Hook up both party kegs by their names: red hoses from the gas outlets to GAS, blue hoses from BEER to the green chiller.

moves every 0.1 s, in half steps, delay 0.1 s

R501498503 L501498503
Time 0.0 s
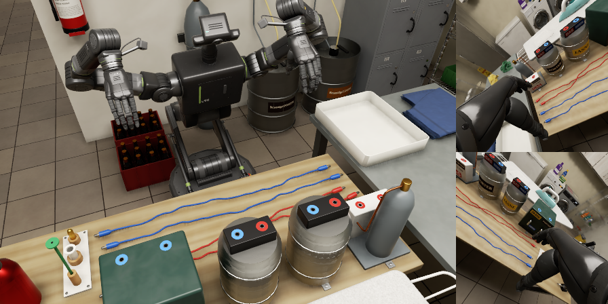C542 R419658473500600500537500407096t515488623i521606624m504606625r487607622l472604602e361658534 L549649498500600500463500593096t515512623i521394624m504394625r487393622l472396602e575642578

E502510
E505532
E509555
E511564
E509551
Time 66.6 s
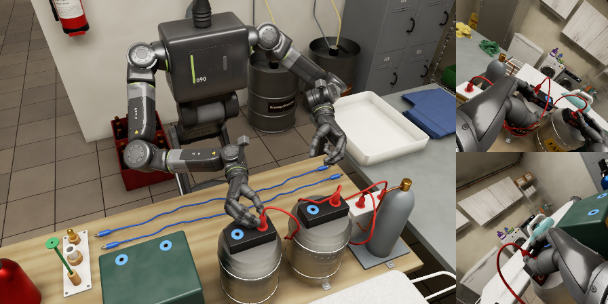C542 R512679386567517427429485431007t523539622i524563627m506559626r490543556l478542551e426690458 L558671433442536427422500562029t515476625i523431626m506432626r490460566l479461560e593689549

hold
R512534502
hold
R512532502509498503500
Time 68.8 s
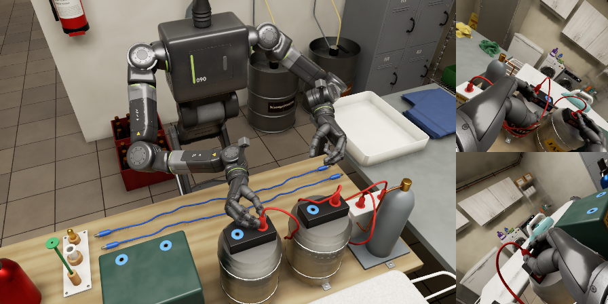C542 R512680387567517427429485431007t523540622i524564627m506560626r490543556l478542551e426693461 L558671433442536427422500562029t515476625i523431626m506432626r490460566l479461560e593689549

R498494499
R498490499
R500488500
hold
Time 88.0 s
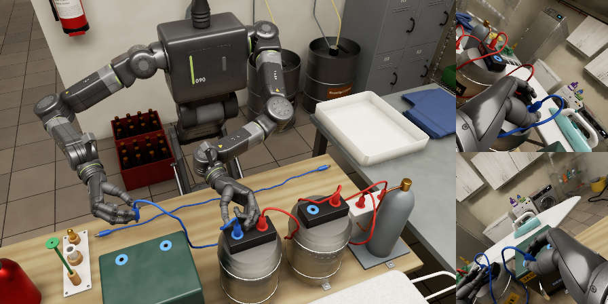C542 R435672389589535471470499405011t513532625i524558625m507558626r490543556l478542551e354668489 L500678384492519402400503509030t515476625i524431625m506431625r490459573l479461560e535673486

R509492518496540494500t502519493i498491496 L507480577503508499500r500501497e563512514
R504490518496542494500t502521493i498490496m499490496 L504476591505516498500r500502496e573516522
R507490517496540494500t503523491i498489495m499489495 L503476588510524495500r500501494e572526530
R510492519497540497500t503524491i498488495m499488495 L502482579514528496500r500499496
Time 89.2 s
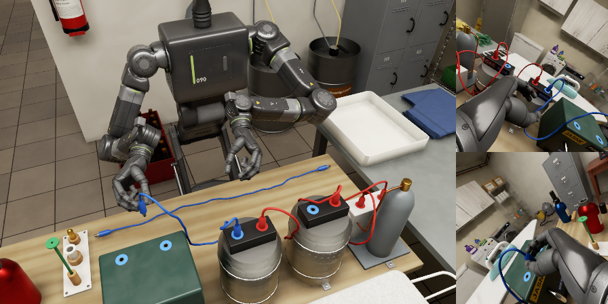C542 R439670393550525417415500448011t513532625i525558625m507559626r490543556l478542551e390707488 L498673422449543425418502557030t515476625i524431625m506431625r490460566l479461560e570676500

R528522469e545508482 L500496517
R523522466 L500496506503504499500
R514518473
R507510486 L499498502
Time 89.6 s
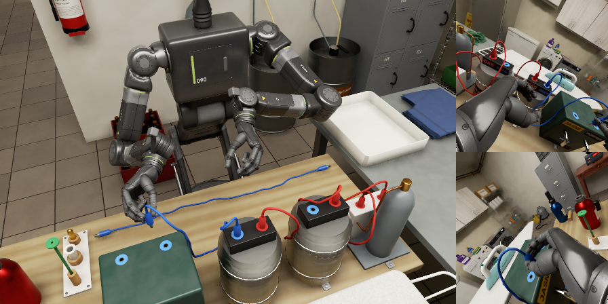C542 R443675386543524413411501455011t514532625i523558625m506558626r490543556l478542551e401710485 L498672425444546431422500563030t515476625i524431625m506431625r490460566l479461560e574674502

hold
hold
hold
hold
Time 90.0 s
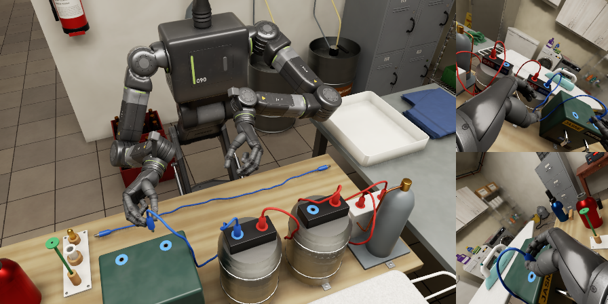C542 R443675385544524413411501455011t514532625i523558625m506558626r490543556l478542551e401710485 L498672425444546431422501563030t515476625i524431625m506431625r490460566l479461560e574674502

hold
hold
hold
R499498502
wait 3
R517500489501500503500
R533506478
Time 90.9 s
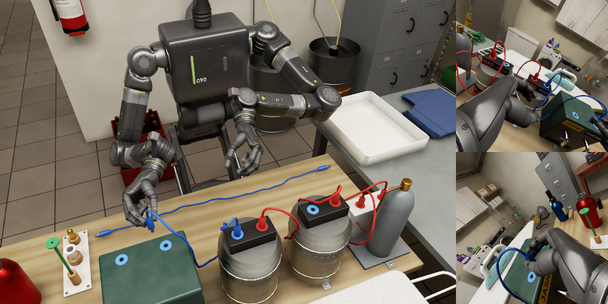C542 R443676385544524413411501455011t514532625i523558625m506558626r490543556l478542551e402710484 L498673425445546431422501563030t515476625i524431625m506431625r490460566l479461560e574674502

R545514469502500505500
R542520470e533496480
R528518480t501517495
R513510492
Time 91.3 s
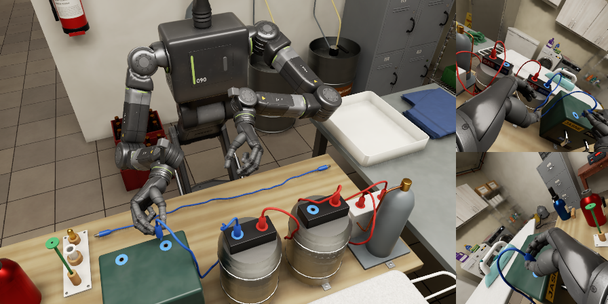C542 R450678380543526414411499455011t514532625i523558625m506558626r490543556l478542551e407709481 L498673425445546431422501563030t515476625i524431625m506431625r490460566l479461560e574674502

R504502501500500500500
R501498503
hold
hold
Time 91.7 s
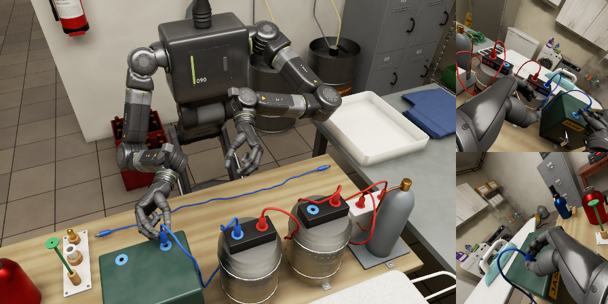C542 R452680379543526414411499455011t513532625i523558625m506558626r490543556l478542551e408709480 L498672425444546431422501563030t515476625i524431625m506431625r490460566l479461560e574674502

R501500503498500499500
R501504503494500498500
R501510503
R501510503
R499506502
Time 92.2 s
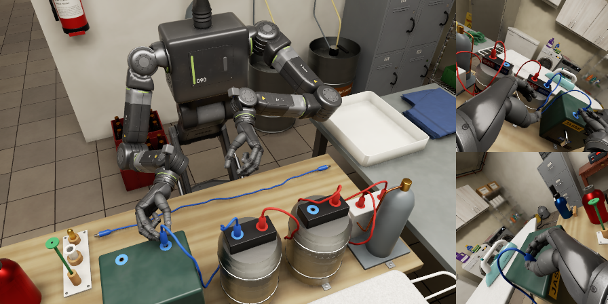C542 R452681378543524413411499455011t513532625i523558625m506558626r490543556l478542551e408710482 L498673425444546431422501563030t515476625i524431625m506431625r490460566l479461560e574674502

hold
hold
R501498503
hold
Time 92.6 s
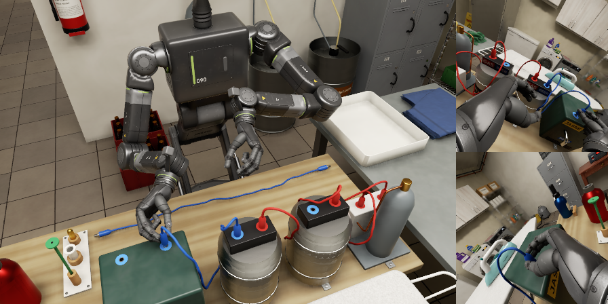C542 R452682378543524413411499455011t513532625i523558625m506558626r490543556l478542551e408710482 L498673425444546431422501563030t515476625i524431625m506431625r490460566l479461560e574674502

R501502503t503527490i498487495m499488494r500500501
R501508503t505535484i497483493m499484492
R501514503t505536484m499483492
R503518503t505538482i496481492m499482491
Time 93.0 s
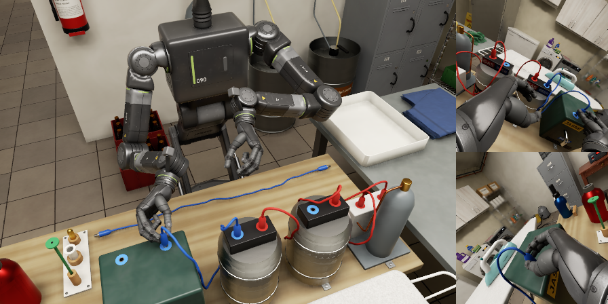C542 R452683379543524413411498455010t514533625i524558625m506558625r490543556l478542551e408710482 L498672425444546431422501563030t515476625i524431625m506431625r490460566l479461560e574674502

R505524504t505541479i496478490m500479489r500500499
R508526503t507545475i495476488m500477487
R508526501t507546473i496474487m499476486
R511532500i497473486e500502506
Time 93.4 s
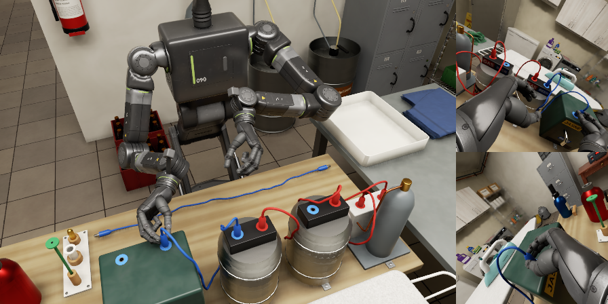C542 R452685379543523413410498456010t514533625i523558625m505558626r490543556l478542551e408711484 L498672425444546431422501563030t515476625i524431625m506431625r490460566l479461560e574674502

R511536498i494475487e500502506
R510540497t508547471i494476488
R511538498
hold
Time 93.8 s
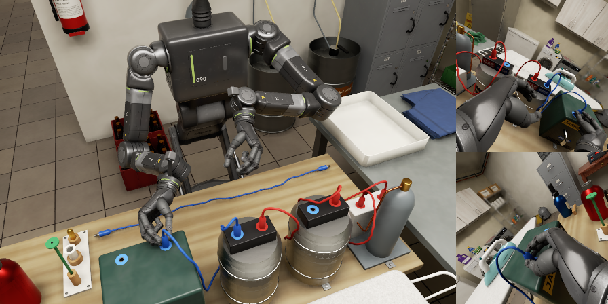C542 R452686379543521412410497456009t516535624i525559626m506559626r490543556l478542551e408711485 L498672426444546430422501563030t515476625i524431625m506431625r490460566l479461560e574674502

hold
hold
R507524498
R504514499
R503504499
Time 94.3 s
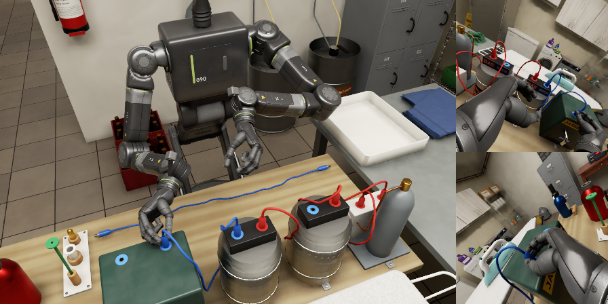C542 R452686379543522412410497456009t516535624i524560626m506559626r490543556l478542551e408711485 L498672426445546430422501563030t515476625i524431625m506431625r490460566l479461560e574674502

R500496500
R500490500
R502488501
hold
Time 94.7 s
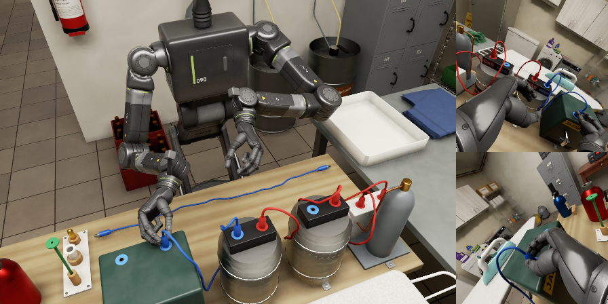C542 R452686379543525413411498455009t513535624i523559626m506559626r490543556l478542551e408711484 L498673425445546431422501563030t515476625i524431625m506431625r490460566l479461560e574674502

R501490503
R501490503498500499500
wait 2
R499500502t505526490i498487495m500487494 L511502512501502496500
R497508501t501500500i501500500m500499500 L521504524505504491500
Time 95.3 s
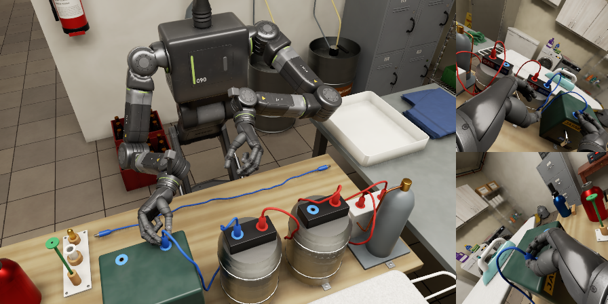C542 R452686379543525413410498456009t513535624i523559626m506559626r490543556l478542551e409711484 L498672425445546431422501563030t515476625i524431625m506431625r490460566l479461560e574674502

Rt500499500i500501500m500501500 L534508535509504486500
Rt499500499i499502500m499502500 L541510540510506482500
R498502506t499500499i499502500m500502500 L548514545512506479500e548478532
R494498511t499499499i500502500m500503500e487500502 L550514550512508477500e551472537
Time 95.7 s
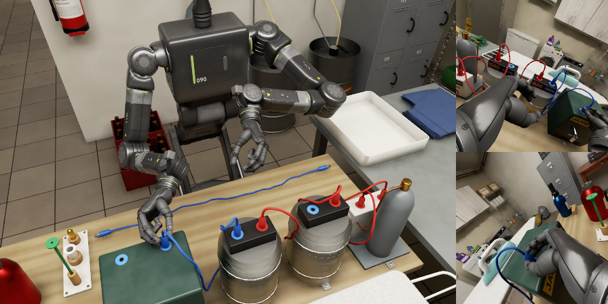C542 R452686379543524413411498455015t514531624i523561626m505561626r490543556l478542551e408711485 L504675431447555435424504565030t515476625i524431625m506431625r490460566l479461560e582671507

R486494527t500493500i500508500m500508500r500498504l500500502e477502511 L552514552514508477500e550470539
R478490543t501492500r500499503l500499503 L552516550515508476500e547472542
R467484563502496505500t502495500m501505499r500498507l501497504 L552518544515506476500e543472541
R458478570504492512500l501498505 L553518536515506476500
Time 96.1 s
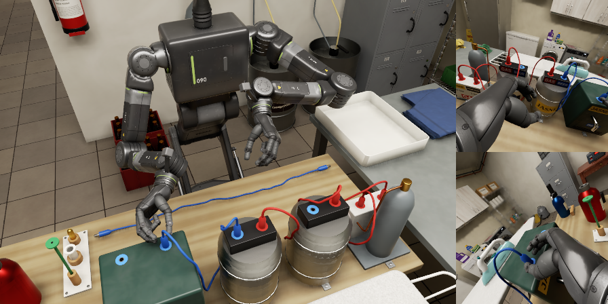C542 R449685384543524413411498455029t514524624i523568626m505568626r490542559l478541553e402712488 L515679441454568443429510570030t515476625i524431625m506431625r490460566l479461560e591666515

R453482566508488520500r500500504l500500503 L552520527515508476500
R455488556510484527500i501500499r500500502l500500503 L552522521514508477500
R456494546511480529500r500500502e402462520 L553526517512508477500
R458496540512478532500e397450517 L558530516512506477500
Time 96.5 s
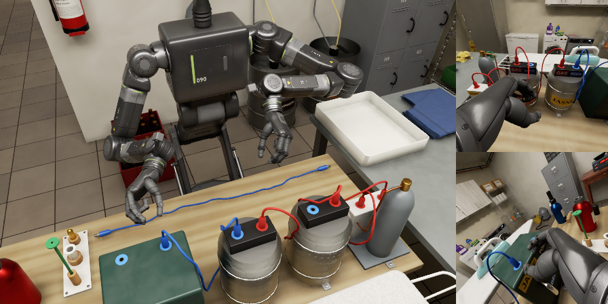C542 R442683395546533417414491449030t515524624i523569626m507569625r490541564l478540557e391710493 L524683446461578451433513574030t515476625i524431625m506431625r490460566l479461560e596662520

R459498538513478534500l500500501e399440515 L559532519512506477500
R460498535513478534500r500499501e405432517 L560534521514506479500
R458502530513478534500 L563538525514506479500
R458504523513478534500 L565542527512506479500
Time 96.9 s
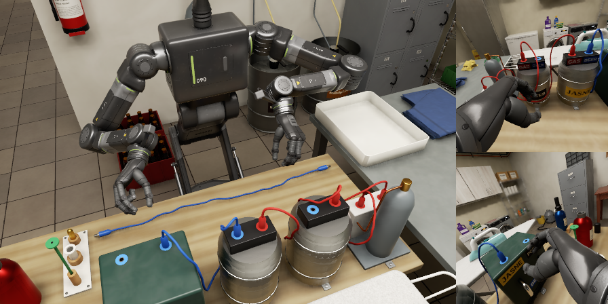C542 R434683403548550427426478436030t515524624i524569625m507569625r490541565l478539559e372699496 L535689450472587460439516578030t515476625i524431625m506431625r490460566l479461560e601659529

R457508519513478534500 L565546532512506479500
R456510516513476534500 L566548534511506481500e521486560
R455516518513476534500 L568550537511506481500
R454520522515478537500 L568552541511506481500
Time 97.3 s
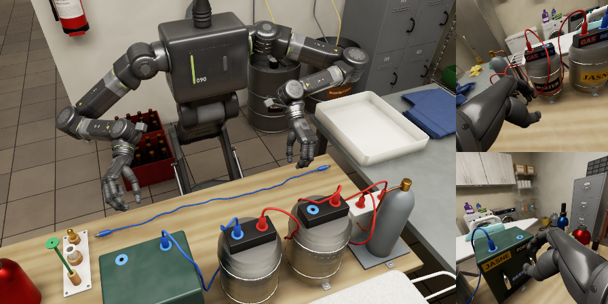C542 R424686408544568441445468423030t515524624i524569625m507569625r490540566l478539559e353678502 L549699456484594469445518582030t515476625i524431625m506431625r490460566l479461560e606657543

R455526526515478537500 L569554545511506481500
R455530531513478534500 L567554549511506481500
R456538535513478534500 L566554553511506481500
R456544540513478534500 L562554558512506483500
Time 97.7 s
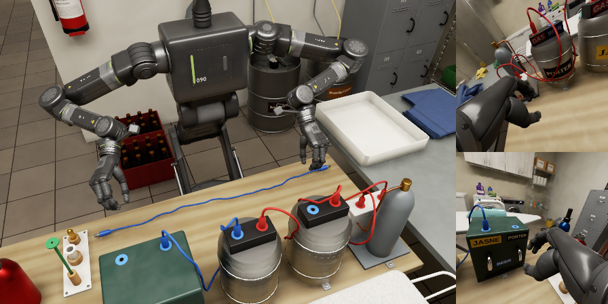C542 R415692413535582454466465413030t515524624i524569625m507569625r490540566l478539559e346667510 L563710465495597476451518585030t515476625i524431625m506431625r490460566l479461560e609655555

R458548542513478534500 L561554562512504483500
R459548543513478534500 L556552562510504482500
R461550544513478534500e495496549 L550548562511506481500
R463550544513478534500e502510549 L542548561510506482500
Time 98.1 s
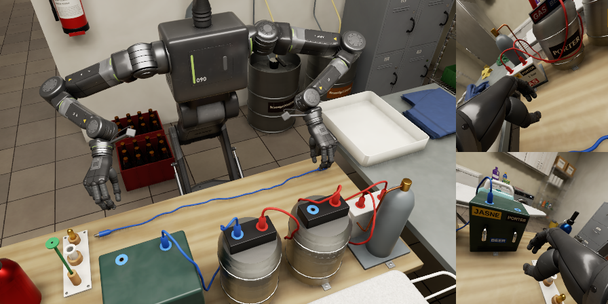C542 R408700421523590464484467407030t515524624i524569625m507569625r490540566l478539559e345665518 L573719476504598483455517588030t515476625i524431625m506431625r490460566l479461560e609654565

R464550542513478534500e506520549 L536546559510506482500
R465550539513478534500e508522543 L531544557510504484500
R465556532513478534500e512524532 L526538554510504482500
R466564524513478534500e513528524 L521536550510504484500
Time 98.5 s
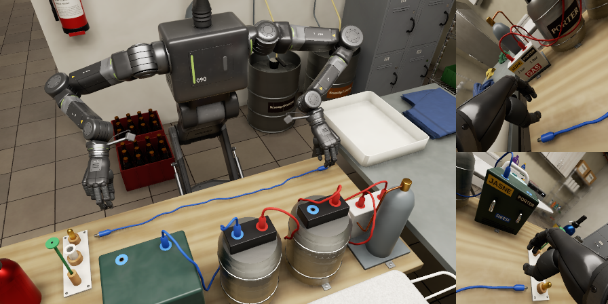C542 R400710430506596474505474404030t515524624i524569625m507569625r490540566l478539559e346668527 L580727488515598489461517590030t515476625i524431625m506431625r490460566l479461560e608652573

R467572510514478533500e509522505 L512530538509504486500
R465580498512480532500e501504485 L508522526506504489500
R469576485510484527500e496494469 L503516516505502491500
R473564480508488520500 L502512511505502493500
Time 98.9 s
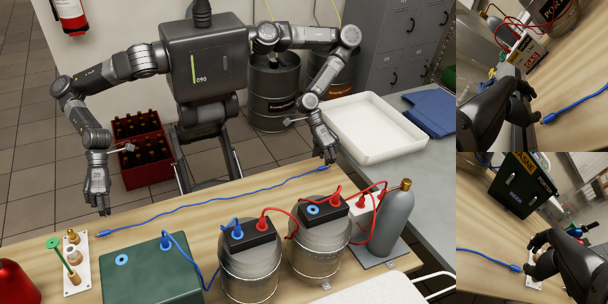C542 R392723433488598482523485404030t515524624i524569625m507569625r490540566l478539559e347672529 L584733496524597493465515592030t515476625i524431625m506431625r490460566l479461560e608652576

R483542481504492512500 L502510507
R491524488 L501506504
R499510496501498503500
L500500500
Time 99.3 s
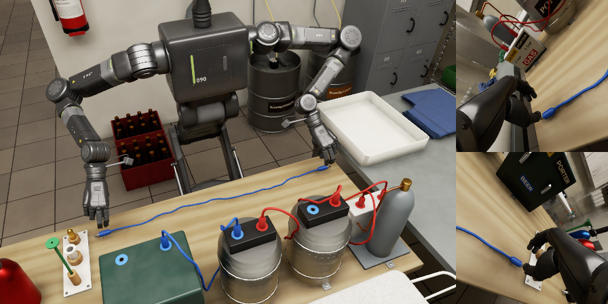C542 R388733430480597484530491405030t515524624i524569625m507569625r490540566l478539559e346671523 L584735498527596495466514593030t515476625i524431625m506431625r490460566l479461560e608652575

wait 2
R501498498
hold
L502500494
L502502494
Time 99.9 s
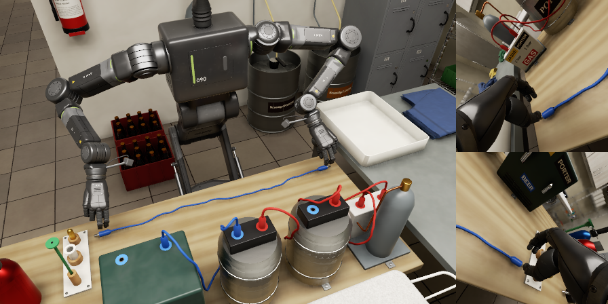C542 R388733430479597485530492405030t515524624i524569625m507569625r490540566l478539559e346670523 L584735498527596495466514593030t515476625i524431625m506431625r490460566l479461560e608652575

hold
L501500498
hold
hold
R499530497500498500500 L496524505501500498500
